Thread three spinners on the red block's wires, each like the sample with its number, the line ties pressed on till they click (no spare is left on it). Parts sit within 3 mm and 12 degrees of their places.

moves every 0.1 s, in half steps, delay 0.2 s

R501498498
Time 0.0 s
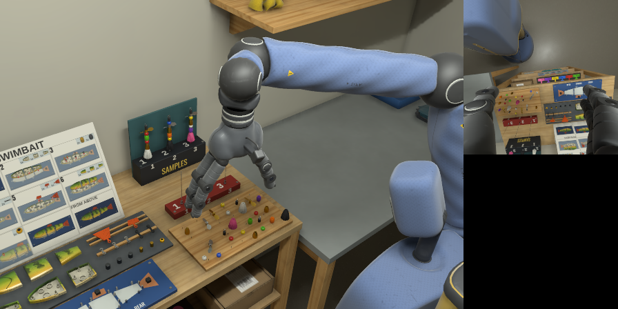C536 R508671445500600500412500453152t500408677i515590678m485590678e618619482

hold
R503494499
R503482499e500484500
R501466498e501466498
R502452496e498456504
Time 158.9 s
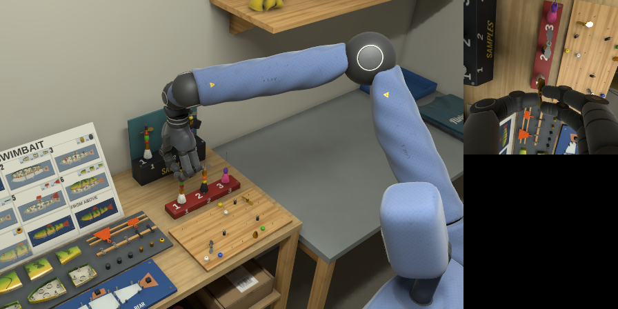C536 R471729533501600500571500430001t500487658i515511660m485510660e583619505

R499504497
R499510497
R499514497
R499514497i500498499m500499500
Rt500501500i500499500
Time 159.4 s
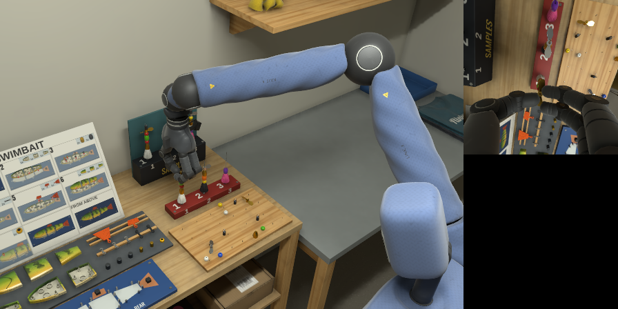C536 R471730533501600500571500430001t500487658i515511660m485510660e583620505

R500502496t500499500i500501500m500501500
Rt500497500i500502500m500502500
Rt500496500i500504500m500504500
Rt500495500i500505500m500505500
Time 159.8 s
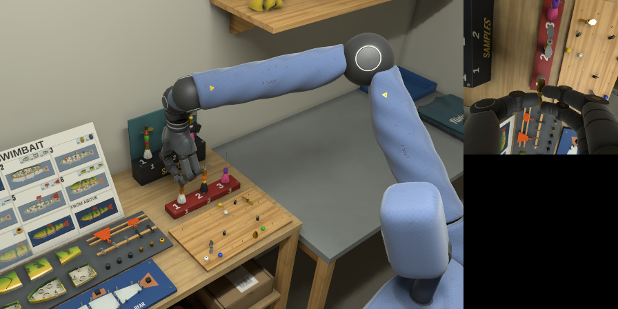C536 R471732533500600500571500429003t500486658i515511660m485511660e582621506

Rt500494500i500508500m500508500
Rt500496500i500506500
hold
hold
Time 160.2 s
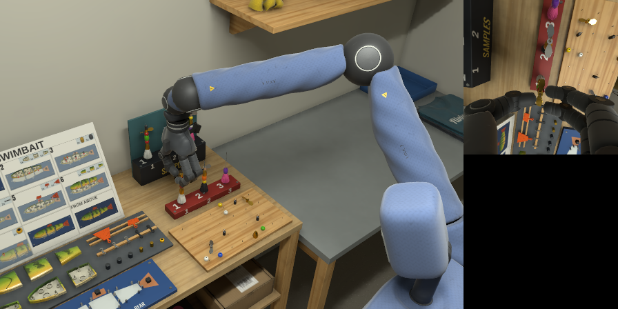C536 R471733533500600500571500430015t500480658i515518660m485517660e582621506

hold
hold
R501486498
R502472496
R512462495500496500500
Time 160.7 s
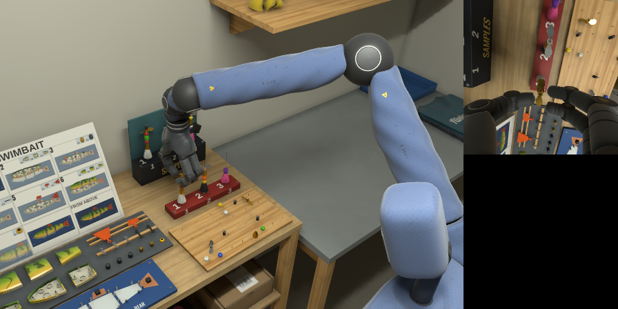C536 R471732533501600500571500430019t500479658i515520660m485520660e582621506

R527460491502494501500t500502500i500499500
R554478487500488500500t500501500i500498500m500499500e551482514
R575506484500480500500t500501500e567492540
R583538486500472500500e568500547
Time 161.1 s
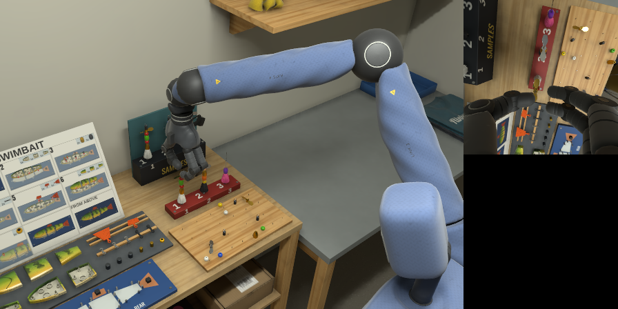C536 R476725532500600501573501432018t500479658i515520660m485520660e586617504

R580562484500468500500e560504541
R572574482498466499500e547520553
R567578482499464497500e544534564
R563578485499468497500e535532555
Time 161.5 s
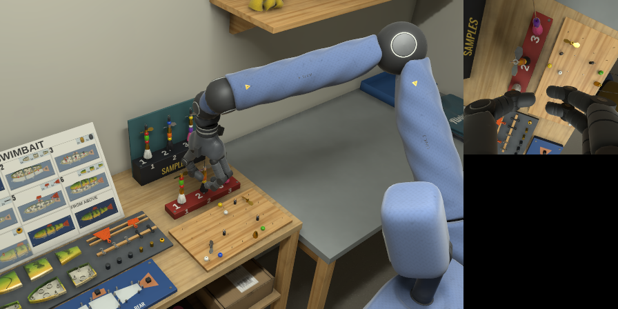C536 R493735529499600501586501449016t500480658i515518660m485519660e601615512

R558578487500470500500e527524540
R536560491500474500500
R514540494500480500500
R500520496
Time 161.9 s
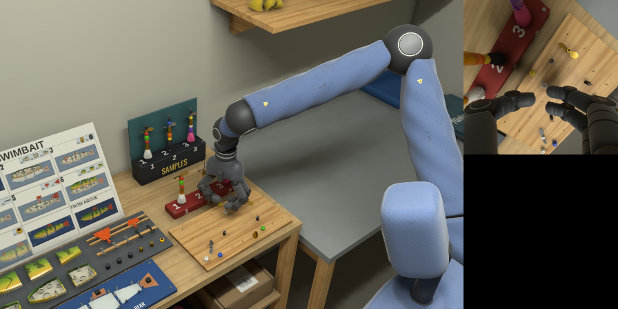C536 R506752526499600501596501471016t500480658i515518660m485519660e610621523

hold
hold
hold
hold
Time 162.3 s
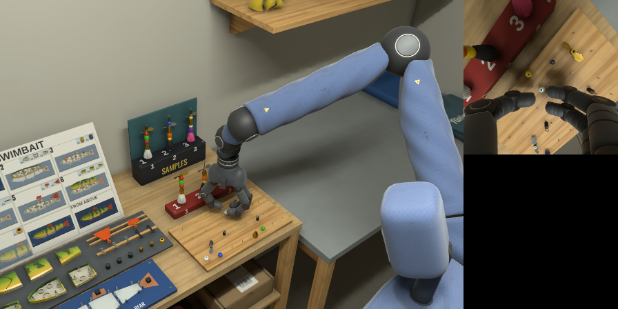C536 R506756526500600501597501477016t500480658i515518660m485519660e610623525

R499504497e495512511
R501512498e496522522
R501520498500498500500e494530530
R499524497e494532530
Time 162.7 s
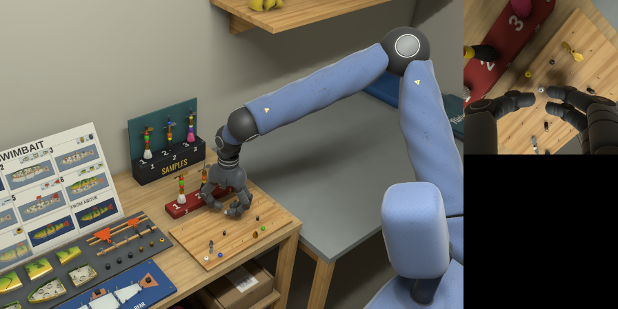C536 R507757526500600501597500477016t500480658i515518660m485519660e610623526

R500520496e492524521
R500512496e494514513
hold
hold
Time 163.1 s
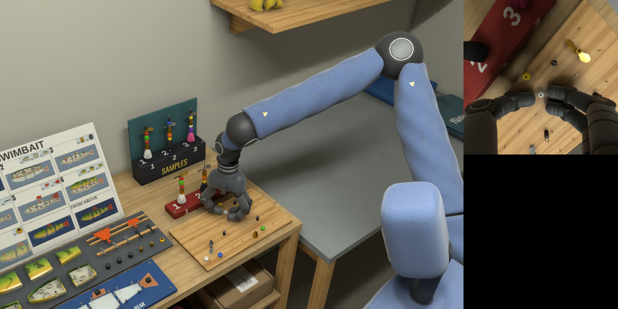C536 R507762526500600500597500478016t500480658i515518660m485519660e609628531

Rt500504500i500496500m500496500
Ri500495500m500495500
Rt500504500i500495500
Rt500504500i500495500m500495500
Ri500495500m500495500
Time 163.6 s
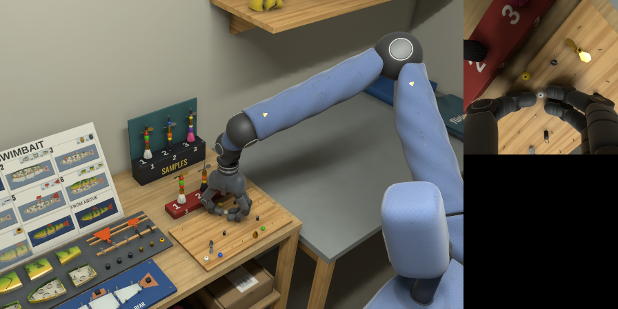C536 R507762526500600501597501478011t500483658i515515660m485516660e609629531

Rt500498500i500500499m500495500
Ri500501500m500495500
Rt500501499i500498499m500500499
Rt500504499i500496499m500500499
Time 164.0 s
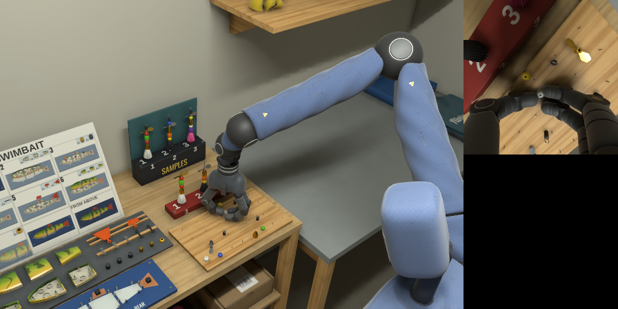C536 R507762526500600501597501478004t500485659i515512661m485511660e609628531

Rt500506498i500495498m500499499
Rm500498499
Ri500495498
Rt500504498
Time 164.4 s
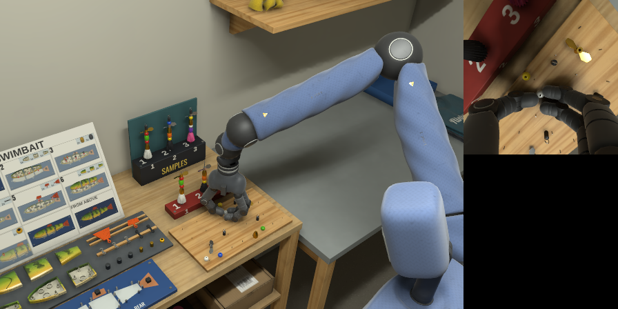C536 R507762526500600501597501478003t500485658i515512660m485509659e609629531

hold
Rm500499500
hold
R499494497
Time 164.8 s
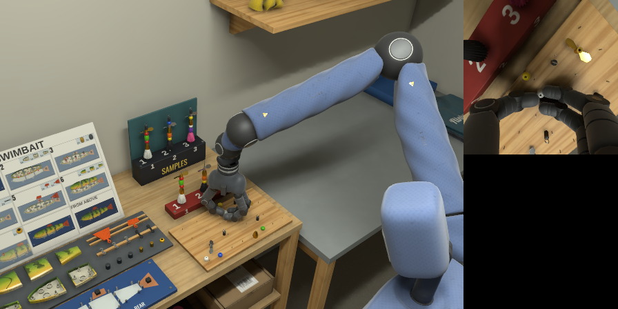C536 R507762526500600501597501478001t500486658i515512660m485508658e609629531

R499490497
R499486497
R501480498
R499460502
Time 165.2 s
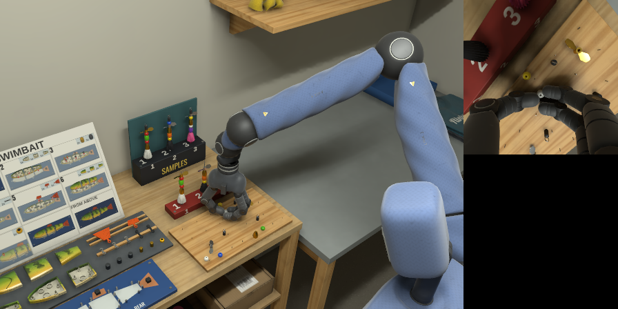C536 R507761526499600501597501478001t500486658i515512660m485507658e609628531

R498436508
R499422524
R498420544e513472473
R496422561
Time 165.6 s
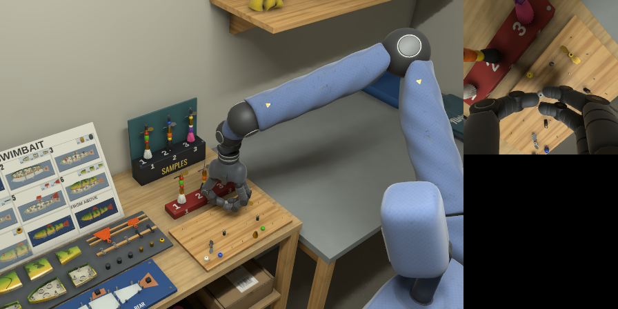C536 R506751528499600501597501478001t500486658i515512660m485507658e612625528

R496426567501500498500e504492491
R496430572e500506504
R496434572e493504501
R496444570e489510508
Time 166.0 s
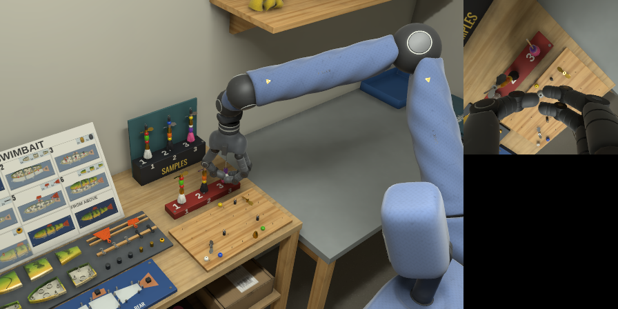C536 R506735541500600500597500478001t500486658i515512660m485507658e615620524

R497458564e485514513
R498482548
R498500530
R498504513
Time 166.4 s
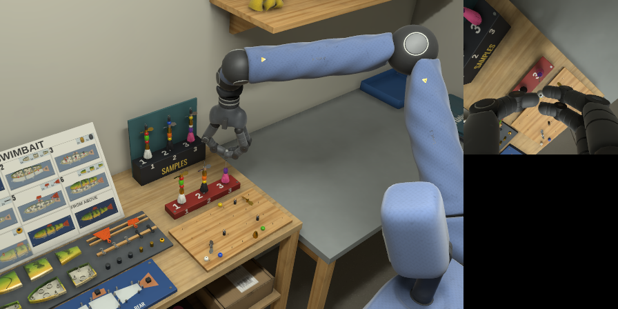C536 R506725556500600500597500478001t500486658i515512660m485507658e614622526

hold
hold
hold
R500500496
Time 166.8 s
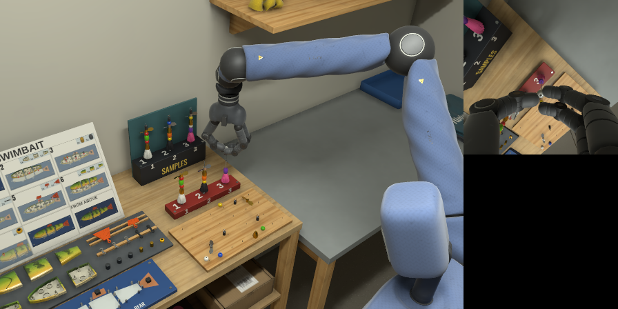C536 R505725559500600500597500478001t500486658i515512660m485507658e613623526

R502506496
R502508496
R502508496
R499506497
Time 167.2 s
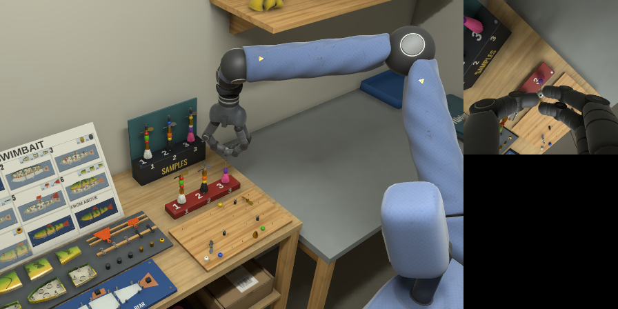C536 R506727559500600501597500478001t500486658i515512660m485507658e613623526

R499508497
R499506497
R499502497
hold
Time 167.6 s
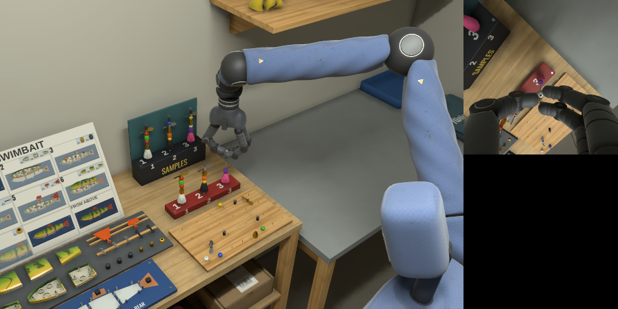C536 R506729559500600501597500478001t500486658i515512660m485507658e613624528

Rt500504498i500494497
hold
R500502496
R500512496
R499528497
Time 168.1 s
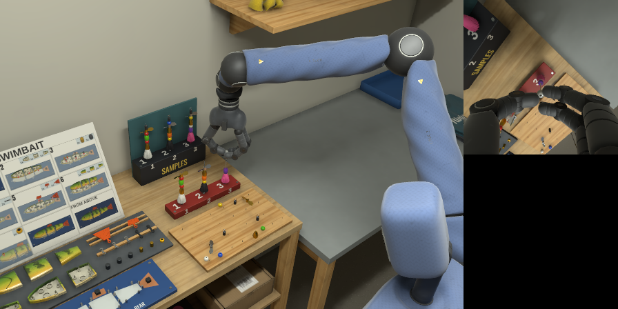C536 R506729559500600501597500478001t500486658i515512660m485507658e613624528

R499548497
R499558497
R499550497
R499532497t500503499i500496499
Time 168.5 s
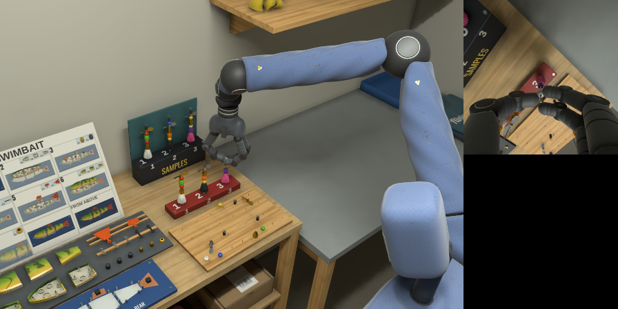C536 R506737559500600501597500477001t500486658i515512660m485507658e613627531

R502512496t500501500i500499500
Rt500499500i500501500m500501500
Rt500497500i500503500m500503500
R499500497t500496500i500504500m500505500
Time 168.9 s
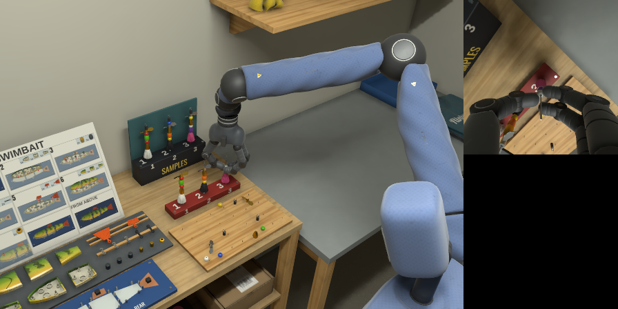C536 R506743559500600501597500478001t500486659i515512661m485507658e613631535

Rt500493501i500506500m500509501
Rt500493500i500507500m500510501
Rt500496500i500504500
Rm500505501
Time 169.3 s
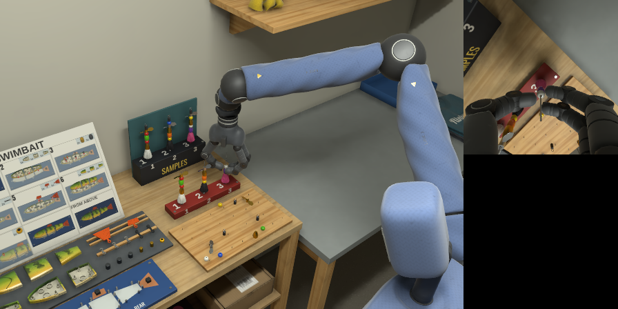C536 R506744559500600501597500478012t500480659i515517660m485513659e613631535

Rt500501500
hold
hold
R499484497
R499466497
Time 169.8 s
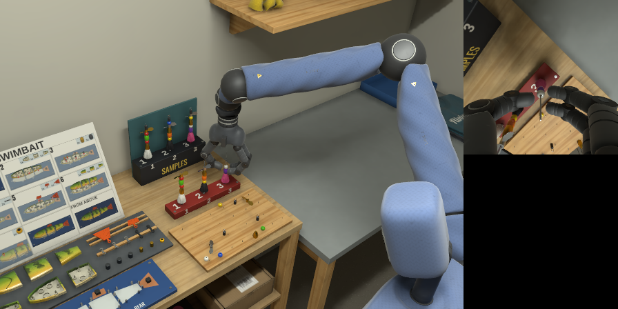C536 R506743559500600501597500478019t500478659i515520661m485520660e613631535

R500438496e499474475
R501420494500502500500e500466464
R504422482500506500500
R508444470500512500500t500503500i500496500m500497500
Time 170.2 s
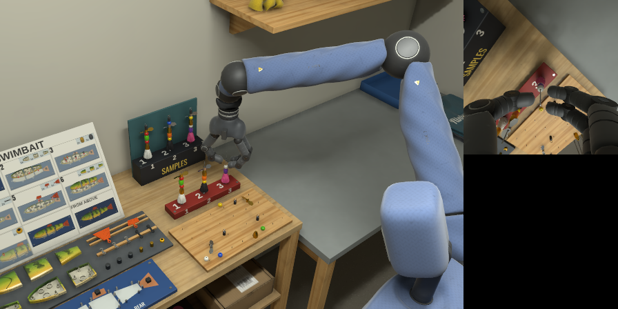C536 R506735559500600501597500477019t500479659i515520661m485520660e613628532

R512488459500526500500t500502499i500498499m500499500
R514534449498540499500t500503500i500497500m500497500
R516574450498550499500t500501499i500499499m500499500
R514592453500556500500t500501500i500499500m500498500e506552555
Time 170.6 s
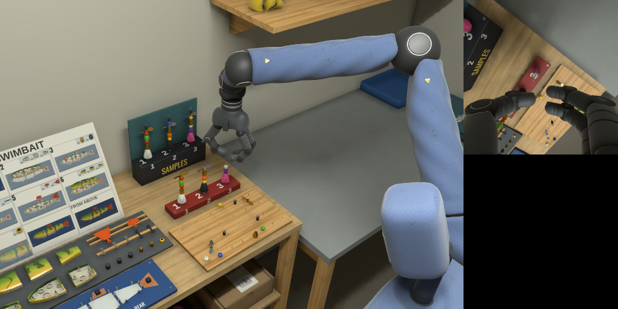C536 R508727552499600501593501463015t500481658i515518660m485518660e617623528

R513600455500558500500t500501499i500498499e502556555
R512592457500554500500t500499500i500500501m500501500
R511570465500544500500t500500501i500500501m500500501
R507544477498536499500t500500501
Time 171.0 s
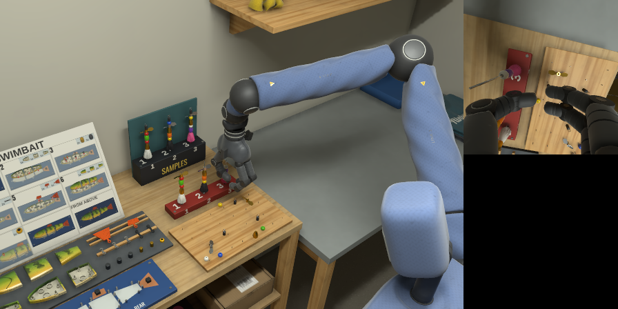C536 R511747543500600501571501429012t500482658i515516660m485517660e619633538

R502518487498520499500m500499500
R501504494500506500500
hold
hold
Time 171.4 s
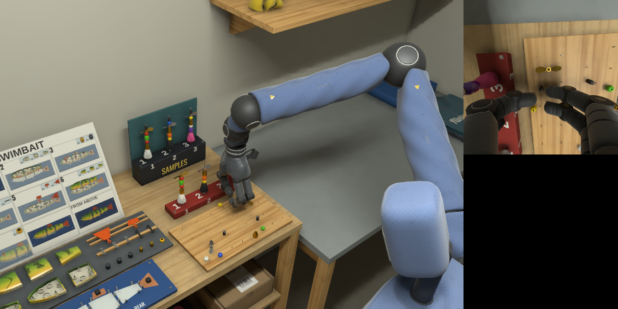C536 R512756539500600500554500416013t500482659i515517661m485517660e619640544

R501504498i500500499
R499512497
R499518497
R499520497
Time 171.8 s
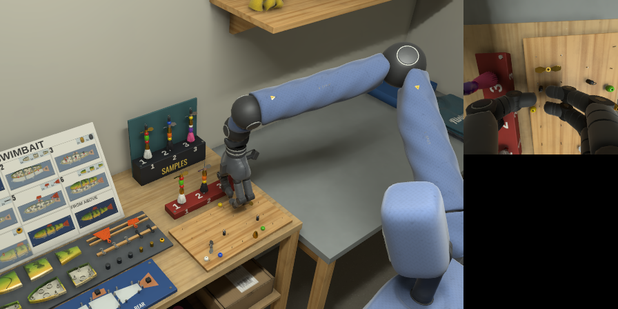C536 R512757539500600500554500416012t500482659i515517660m485516660e619641544

R499516497
R499510497
hold
hold
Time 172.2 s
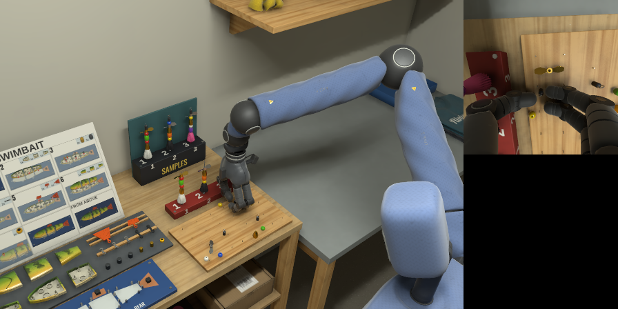C536 R512761539500600500554500416012t500482659i515517660m485516660e618643546

Rt500504500i500496500m500496500
Rt500505500i500495500m500495500
Rt500505500m500495500
Rt500504500i500495500m500495500
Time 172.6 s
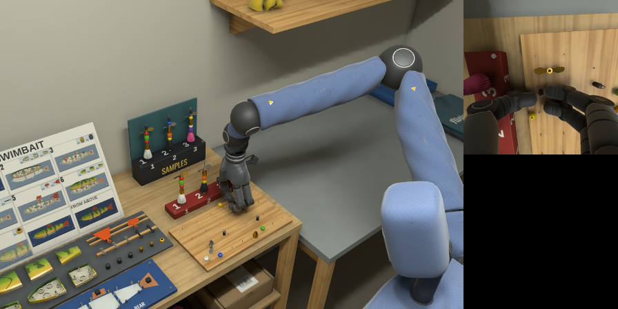C536 R512761539500600500554500416009t500484659i515515660m485515660e618643546

R501498498t500504500i500495500m500495500
Rt500499500i500500499m500500499
Rt500501498i500499499m500500499
Rt500503497i500498498m500499499
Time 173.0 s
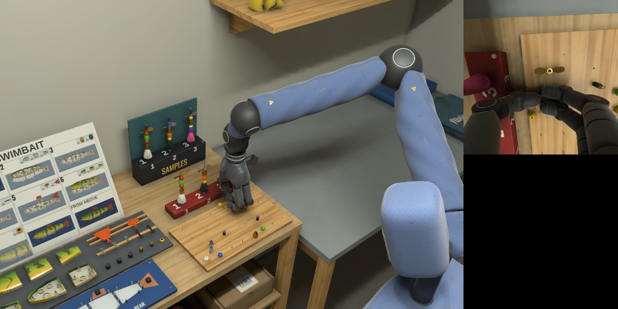C536 R512761539500600500554500416000t500487659i515511661m485509660e618643546

Rt500504497i500497498m500498498
Rt500504498i500496499m500497499
Ri500496498
hold
R499498497t500504498i500495498m500499500
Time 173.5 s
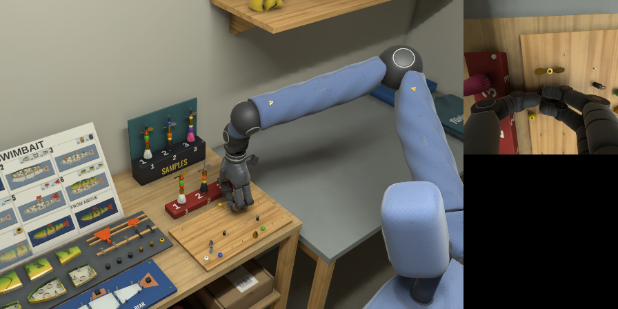C536 R512761539500600500554500416000t500488658i515512660m485507658e618643546

Rt500505497i500494497m500498499
R499494497t500507497i500492497m500497499
R499490497t500507496
R499482497i500491496m500498499e505492494
